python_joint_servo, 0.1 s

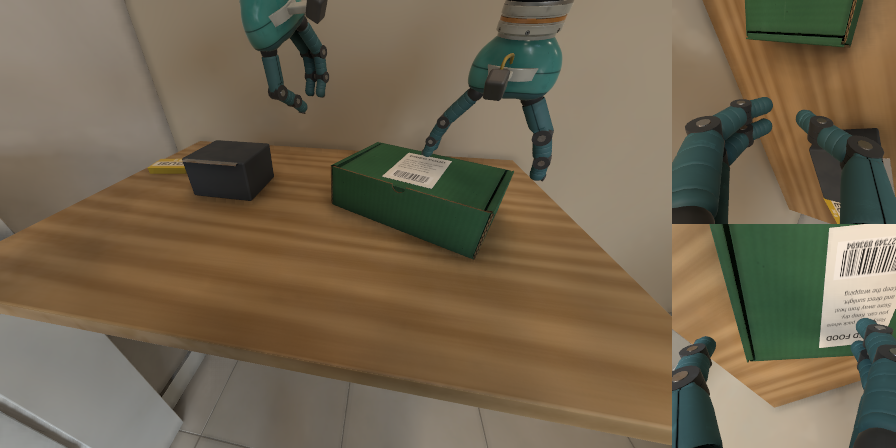R joints 103 40 -97 73 95 -67 -12, 598 -113 103, 18 -3 -98, 40 92 5, 126, tips 0 -75 145, 12 74 146, -12 73 146. L joints 74 50 -47 88 65 -75 25, 633 159 172, 46 -20 -87, -79 35 -50, 22, tips 0 20 145, 12 -19 147, -12 -19 147. Torso joints 471. Base. Head 12 35. Camera 194 18 239, 80 17 -57, 21 -98 0
right.servo_j([1.804, 0.699, -1.694, 1.270, 1.656, -1.161, -0.213])
right.gripper.move(0.126)
right.move_thumb(0.000, -0.075, 0.145)
right.move_index(0.012, 0.074, 0.146)
right.move_middle(-0.012, 0.073, 0.146)
left.servo_j([1.299, 0.871, -0.820, 1.528, 1.129, -1.312, 0.428])
left.gripper.move(0.022)
left.move_thumb(0.000, 0.020, 0.145)
left.move_index(0.012, -0.019, 0.147)
left.move_middle(-0.012, -0.019, 0.147)
torso.move(0.471)
base.move(0.000, 0.000, 0.000)
head.move(0.209, 0.610)

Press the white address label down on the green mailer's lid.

right.servo_j([1.805, 0.710, -1.703, 1.342, 1.630, -1.151, -0.129])
right.move_index(0.012, 0.073, 0.146)
right.move_middle(-0.012, 0.074, 0.146)
left.servo_j([1.298, 0.872, -0.820, 1.530, 1.128, -1.312, 0.429])
left.move_middle(-0.012, -0.018, 0.147)
head.move(0.211, 0.610)
